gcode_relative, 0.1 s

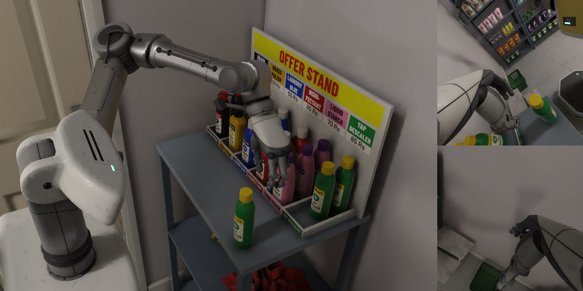R 489 -465 435, 0 0 -100, 100 0 0, 104, tips 9 -10 133, 25 112 135, 7 113 135, -11 113 131. L 504 174 214, 1 0 -100, 0 100 0, 47, tips 13 -19 134, 26 -82 135, 6 -83 135, -11 -43 71. Base. Camera 68 -439 826, 37 73 -58, 89 -45 0

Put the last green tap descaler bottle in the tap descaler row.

T1 G91 G1 X-0.4 Y0.0 Z0.1
T2 G91 G1 X-12.6 Y1.2 Z-1.0 A0.1 B0.1 C-1.9 S47.3
